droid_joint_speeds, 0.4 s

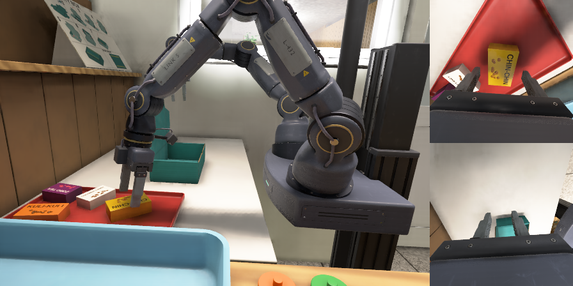R joints 27 40 44 57 -44 99 -84, 545 -332 240, -9 4 -100, -100 -4 9, 40. L joints -18 42 -26 96 -18 36 51, 531 244 53, 16 13 -98, -64 77 0, 84. Torso joints 501. Base. Camera 287 765 323, 8 -97 -25, -100 -9 3

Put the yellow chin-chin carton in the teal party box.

[0.00, 0.00, 0.00, 0.00, 0.00, 0.00, 0.00, 0.64, 0.05, 0.12, 0.00, 0.01, 0.00, -0.14, 0.00, 0.23, 0.000, 0.000, 0.000, 0.000]
